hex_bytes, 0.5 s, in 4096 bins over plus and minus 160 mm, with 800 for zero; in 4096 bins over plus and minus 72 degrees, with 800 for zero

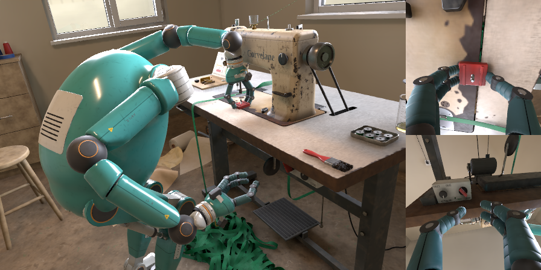R 80 480 744, 80 -14 59, -59 0 80, 26, tips 0 -22 145, 12 21 147, -12 21 147. L 107 371 1139, 8 100 5, -88 9 -46, 44, tips 0 30 145, 12 -31 146, -12 -31 147. Base. Camera 1150, -4 40 92, 99 11 0

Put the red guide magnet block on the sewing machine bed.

800800800800800800CB08008008008008008008008008008007FC7E380080080091680092E8448006F88288006F8835800800800
